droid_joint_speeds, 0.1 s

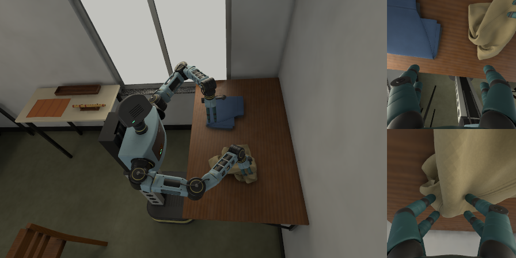R joints 77 10 -88 64 -119 72 144, 614 -27 66, 34 0 -94, -7 100 -2, 52, tips 19 -36 131, 19 32 131, -19 32 131, -19 -31 131. L joints 109 62 -84 117 -71 106 -25, 395 232 299, 0 0 -100, 12 -99 0, 112, tips 19 66 131, 19 -66 131, -19 -66 131, -19 66 131. Torso joints 687. Base. Camera 499 -617 1326, -16 57 -81, 99 9 -13

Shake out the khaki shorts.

[-0.02, -0.03, -0.01, -0.05, -0.01, -0.03, -0.01, 0.46, 0.000, 0.000, 0.000, 0.000, 0.000, 0.000, 0.000, 0.000, 0.000, 0.000, -0.010, -0.001, 0.00, 0.00, 0.00, 0.00, 0.00, 0.00, 0.00, 0.00, 0.000, 0.000, 0.000, 0.000, 0.000, 0.000, 0.000, 0.000, 0.000, 0.000, 0.000, 0.000, 0.000, 0.000, 0.000, 0.00]
